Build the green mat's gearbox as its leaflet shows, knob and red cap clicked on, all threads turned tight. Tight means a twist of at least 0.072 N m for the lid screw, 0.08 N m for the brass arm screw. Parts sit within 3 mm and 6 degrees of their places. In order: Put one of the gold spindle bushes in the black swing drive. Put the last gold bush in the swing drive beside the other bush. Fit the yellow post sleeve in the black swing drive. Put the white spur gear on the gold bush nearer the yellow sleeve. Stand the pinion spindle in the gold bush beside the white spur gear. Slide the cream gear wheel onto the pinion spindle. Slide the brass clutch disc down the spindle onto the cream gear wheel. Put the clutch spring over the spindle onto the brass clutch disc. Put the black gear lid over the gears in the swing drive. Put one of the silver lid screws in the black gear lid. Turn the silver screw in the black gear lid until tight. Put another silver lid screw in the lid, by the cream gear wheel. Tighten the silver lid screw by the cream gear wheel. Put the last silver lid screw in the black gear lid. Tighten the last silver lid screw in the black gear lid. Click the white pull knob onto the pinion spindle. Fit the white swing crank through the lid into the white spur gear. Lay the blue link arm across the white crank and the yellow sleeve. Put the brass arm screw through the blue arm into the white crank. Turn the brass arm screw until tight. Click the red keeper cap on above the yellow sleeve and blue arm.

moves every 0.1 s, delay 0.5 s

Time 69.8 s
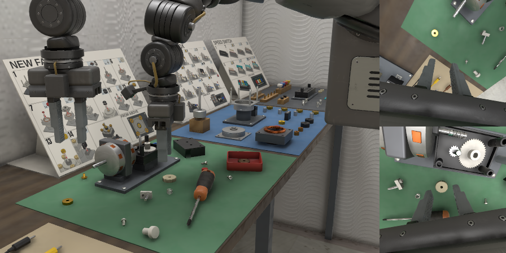C515 R488573453500600500512500599039e523473494 L447550416500600500600500491030e462461359

R500512500
R501523500
R501527500
R500520500500499500500
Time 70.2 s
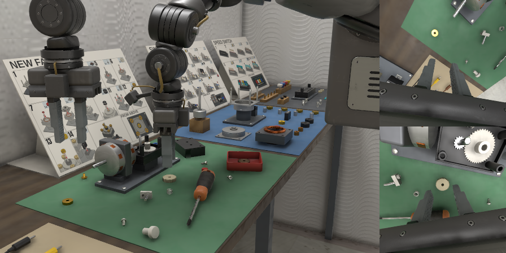C515 R489575452500600500510500600039e522475494 L447550416500600500600500491030e462461359

R500511500
hold
hold
hold
R500500500500500500461
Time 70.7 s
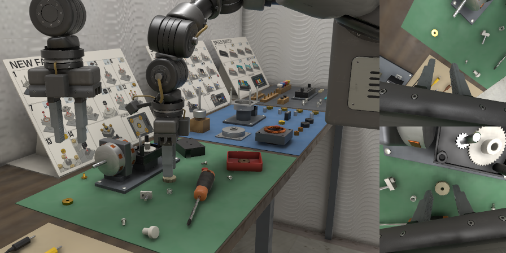C515 R489581452500600500510500600039e522480494 L447550415500600500600500491030e462461359

hold
hold
hold
hold
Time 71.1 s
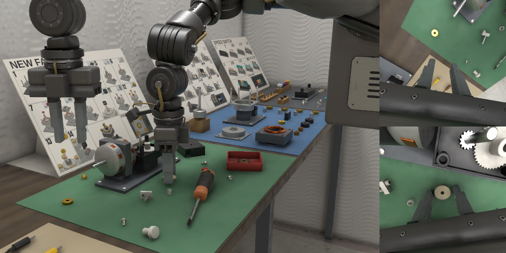C515 R489584452500600500509500600039e521482493 L447550415500600500600500491030e462461359

hold
hold
hold
R500491500
R500481500
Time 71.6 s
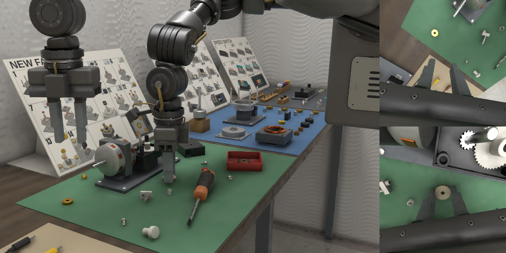C515 R489584452500600500509500600028e521482493 L447550415500600500600500491030e462461359

R499468501500498500500e503474500
R497461502500494500500e505467501
R491459506500483500500
R485463510500471499500
R477469516500457499500
R471473519500447500500
R468475521500441500500e504482490
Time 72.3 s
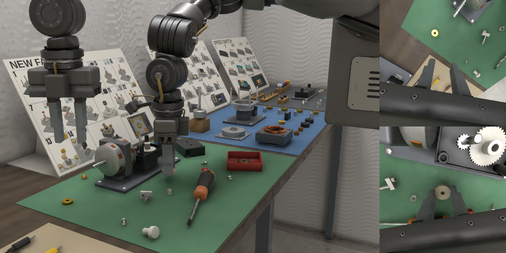C515 R489578452500600500508500600028e522477494 L447550416500600500600500491030e462461359

R470479520500443501500e501492492
R478493515500458501500e497504494
R487507509500476500500e496512498
R495512504500490500500
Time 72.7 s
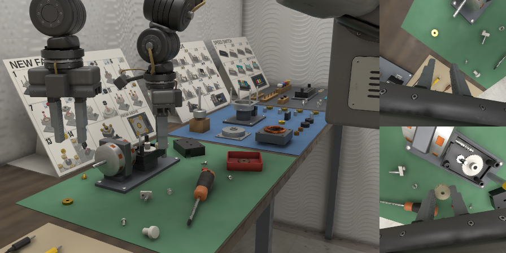C515 R484564455501600500475500597028e524465493 L447550415500600500600500491030e462461359

hold
hold
hold
hold
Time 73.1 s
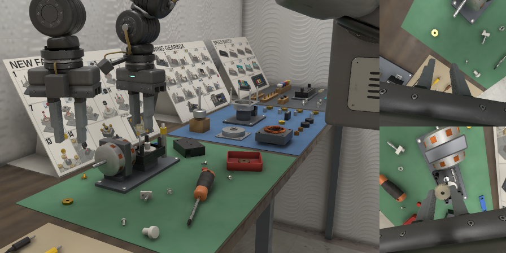C515 R473557463500600500418500558028e525461490 L447550415500600500600500491030e462461359

hold
R501501500
R501503499
R501504499
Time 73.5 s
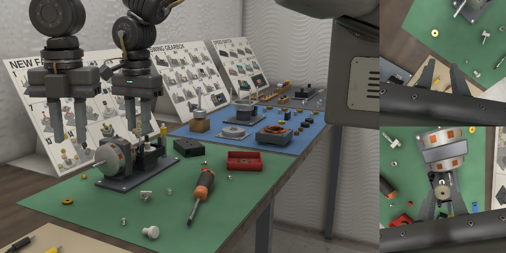C515 R472560464500600500414500550028e524464490 L447550416500600500600500491030e462461359

R501504499
R501504500
R501504500
R500505500
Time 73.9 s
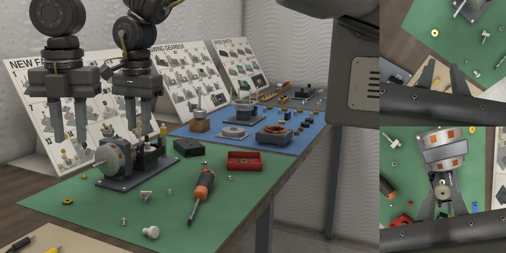C515 R472560464500600500414500550028e524464490 L447550415500600500600500491030e462461359

R500505500
R500506500e498509502
R500506500e498511504
R500507501e498511504
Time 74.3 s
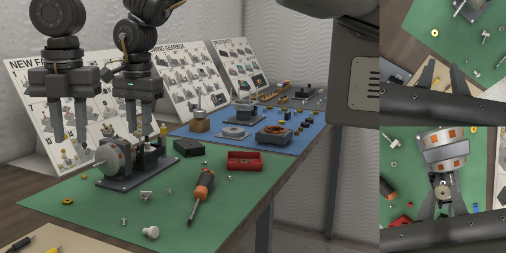C515 R472561463500600500414500550028e524465490 L447550415500600500600500491030e462461359

R500507500
R500506500
R500506500
R501506500
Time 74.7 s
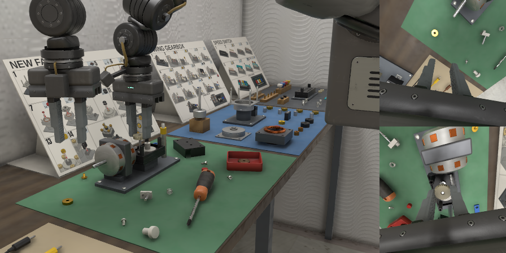C515 R472563463500600500414500550028e523467490 L447550415500600500600500491030e462461359

R501507500
R500507500
R500506500
R500504500
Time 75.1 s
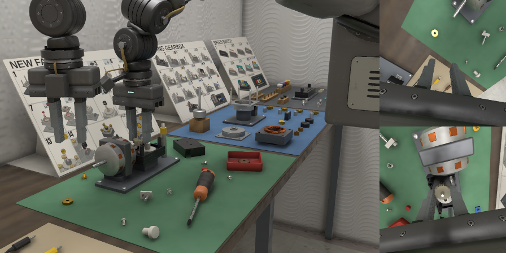C515 R472566463500600500414500550028e523470491 L447550416500600500600500491030e462461359

R500502500
hold
hold
R501500500500500500510
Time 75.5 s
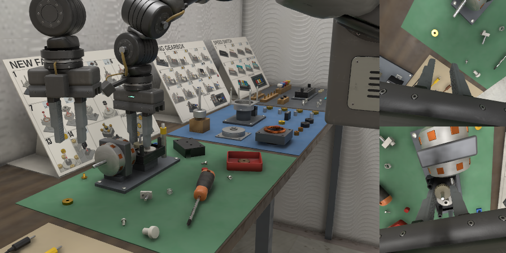C515 R472568463500600500414500550028e522472491 L447550415500600500600500491030e462461359

R501500500500500500509
hold
hold
hold
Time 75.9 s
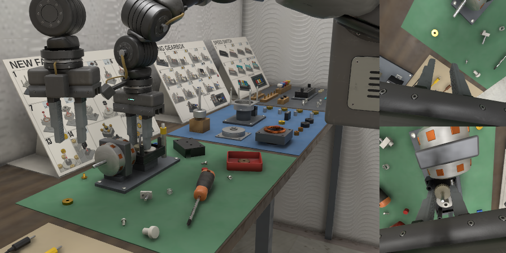C515 R472569463500600500414500550028e522473491 L447550415500600500600500491030e462461359

hold
hold
hold
R500489500 L498506502500499500500
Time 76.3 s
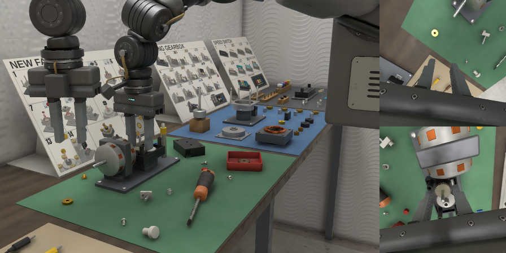C515 R472569463500600500414500550037e522473491 L447550415500600500600500491030e462461359

R501478501500501500535 L496514505500497500500
R505469504500509500500 L492529510500494500500
R512470510500519500500 L489539514500492500500
R522477519500535500500 L486547517500491500500
R531485527500549499500 L486547517500491501500
R537491531500558499500 L489538514500492501500
R538492532500560500500e521496548 L493525509500495501500
R538492530500560500500e523492544 L496512504
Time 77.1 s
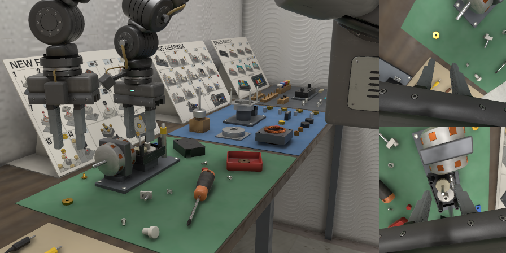C515 R473563464500600500415500553053e523468492 L446555417500600500600500494030e461464362

R538491530500561500500e526486540
R538492530500560499500e526488536 L500500500
R538493531500560499500e528493537 L500499500500499500500
R537493530500558499500e529492535
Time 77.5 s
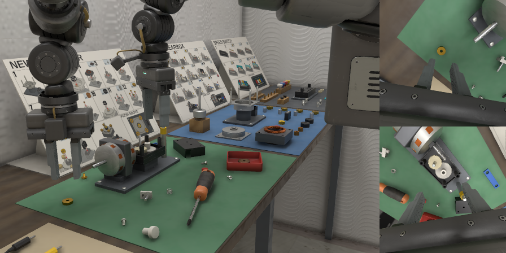C515 R483556472500600500457500590072e529465508 L441572423500600500600500505030e459477371

R534493529500556499500e529489530
R527495522500544499500e523491522
R518496514500530499500e516496515
R509498507500515500500
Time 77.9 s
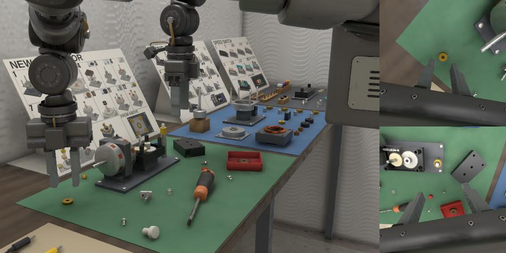C515 R497553484499600500534500594072e539461523 L440575424500600500600500507030e459479372

hold
hold
hold
hold
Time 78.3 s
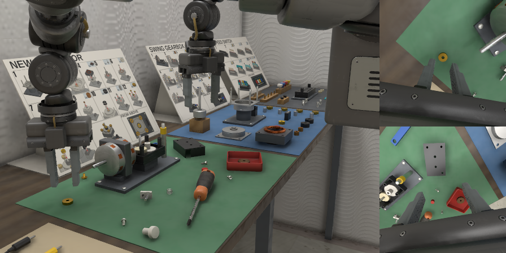C515 R510551494500600500587500550072e549458535 L440575424500600500600500508030e459479372

L500512501e500505504
L500523502e500511507
L500527502e500517508
R500500500 L500520501e500515504
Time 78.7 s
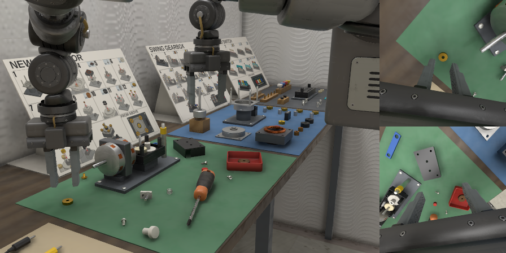C515 R512550496500600500593500538072e552458537 L440575424500600500600500508030e459479372

L500511501e499507501
hold
hold
hold
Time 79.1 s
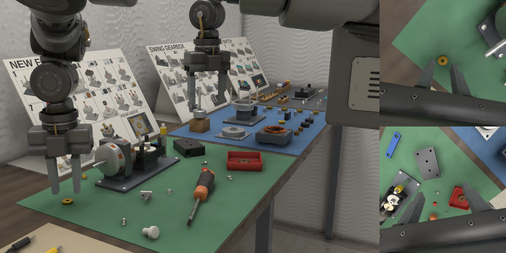C515 R512550496500600500592500538072e551458537 L440580425500600500600500508030e459481374

L500500500
L500500500500500500470
hold
hold
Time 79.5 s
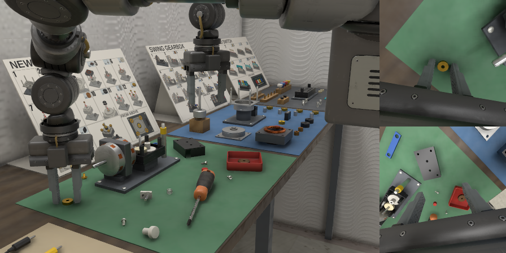C515 R512550496500600500592500538072e551457537 L440584425500600500600500508030e459485375

hold
hold
hold
hold
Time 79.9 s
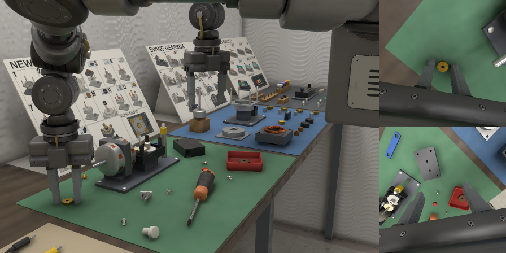C515 R512550496500600500592500538072e551458537 L440584425500600500600500508030e459485375

hold
L500494500
L500487500
L500474500
L501465500
L503459503500501500500
L506459507500503500500
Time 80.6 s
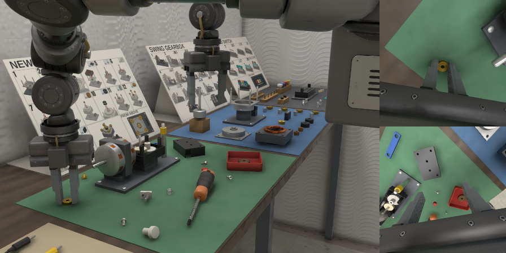C515 R512550496500600500592500538072e551458537 L440584425500600500600500508018e459485375

L513463515500505500500
L519467524500508500500
L528475535500511500500e510479528
L535480543499514499500
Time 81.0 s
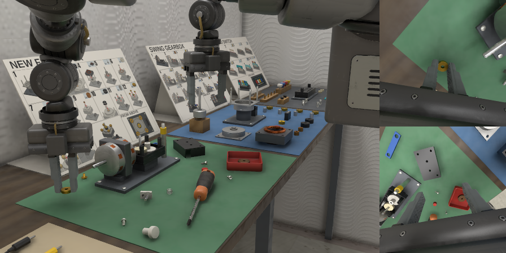C515 R512550496500600500592500538072e551458537 L440576425500600500600500508018e459480373

L539483548499515500500
L541483551500516500500
L541484551500516500500
L540487549500515499500
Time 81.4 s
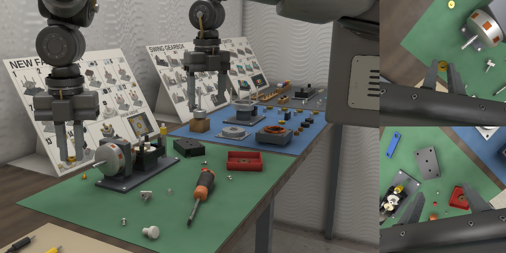C515 R512550496500600500592500538072e551458537 L444562430499600501600501503018e461471375

L533497540501512499500
L524509529501509500500
L513520515501505500500e505511515
L504524505e502512510
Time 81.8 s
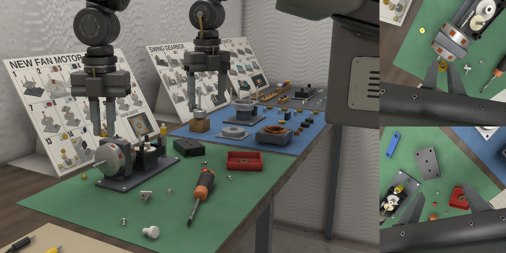C515 R512550496500600500592500538072e551458537 L458555447499600500599501484018e466465390

L500518500e499510503
L499508499500500500500
hold
L501499500
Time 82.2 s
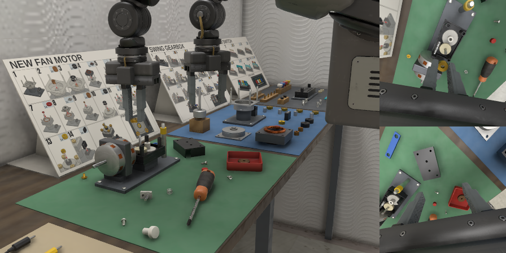C515 R513550496500600500592500538072e551458537 L471553462500600500595500467018e473465404

hold
hold
hold
L500502500
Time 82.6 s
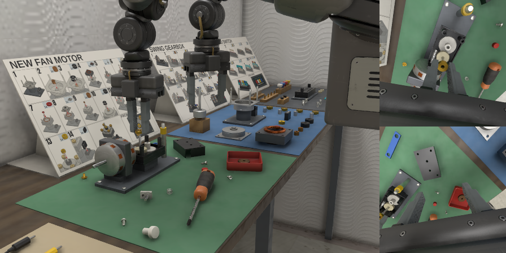C515 R512550496500600500592500538072e551458537 L472560464500600500594500466018e473468406

L501504499
L501505499
L500504499
L500504500
L500504500
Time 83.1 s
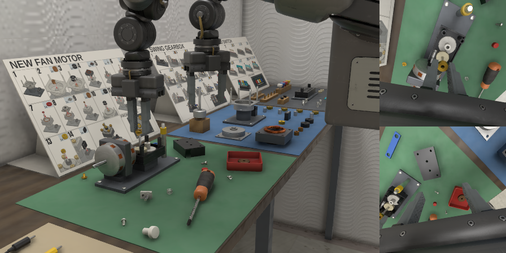C515 R512550496500600500592500538072e551458537 L472560464500600500594500466018e474468406

L500505500
L500505500
L500506500
L500506500
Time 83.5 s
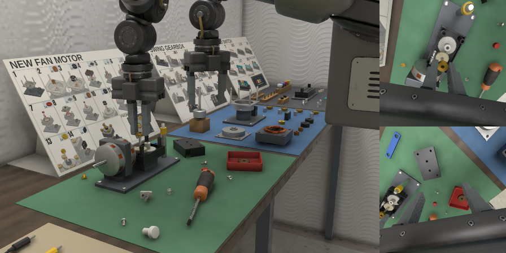C515 R512550496500600500592500538072e551458537 L472561464500600500594500466018e473469406

L500507500
L500507500
L501507500
L500506500
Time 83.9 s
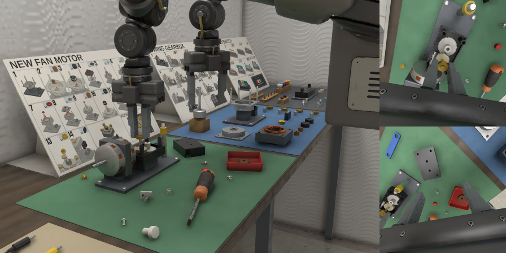C515 R512550496500600500592500538072e551458537 L472563464500600500594500466018e473470407

L500506500
L500506500
L501505500
L500504500
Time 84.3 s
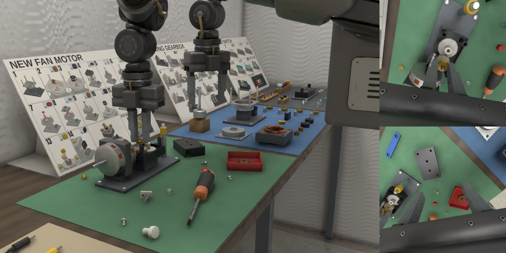C515 R512550496500600500592500538072e551458537 L472566464500600500594500466018e473472407

hold
hold
hold
L501500500500500500510
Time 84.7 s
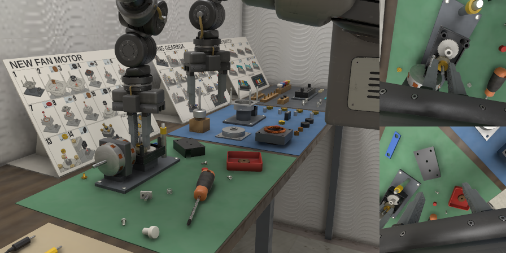C515 R512550496500600500592500538072e551458537 L472568464500600500594500466018e473474407

hold
hold
hold
hold
hold
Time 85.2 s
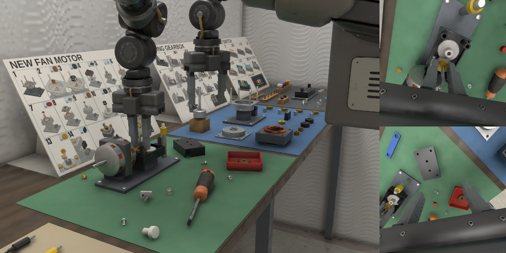C515 R512550496500600500592500538072e551458537 L472569464500600500594500466018e473475407

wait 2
L500493500
L500486499
L500474499
L501469497500501500493
L505472492500502500500
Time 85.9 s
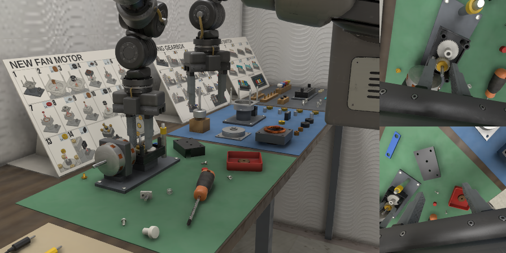C515 R512550496500600500592500538072e551458537 L472569464500600500594500466028e473475407

L510484485500504500500
L516502474500507500500e491494480
L520516466500509500500e488502477
L525527459500510500500
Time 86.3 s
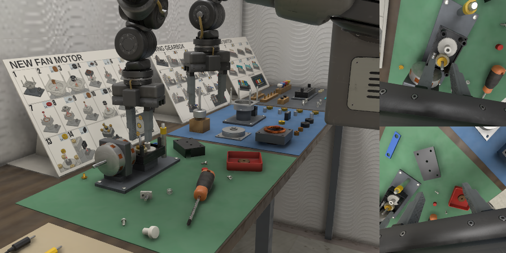C515 R512550496500600500592500538072e551458537 L472563463500600500594500465028e473472407

L527531457500511500500
L526531458500511500500
L524529462499510499500
L518522471499507499500
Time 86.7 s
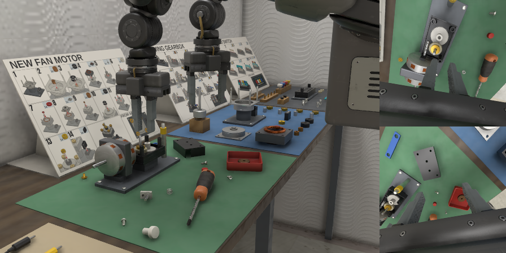C515 R513550496500600500592500538072e551458537 L476559457500600500591500459021e471466401

L512514481500505499500
L506507491500503500500
hold
L501500500
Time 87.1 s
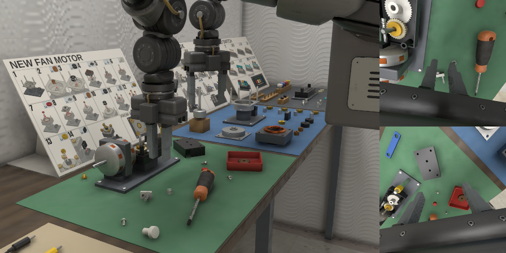C515 R512550496500600500592500538072e551458537 L486570441499600501585501447021e466471392

hold
hold
L500512500
L500523501e500515506
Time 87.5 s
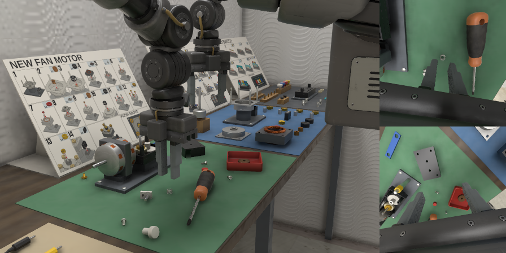C515 R512550496500600500592500538072e551458537 L490575434500600500581500442021e463476388

L500527501
L499520502
L500511501
hold
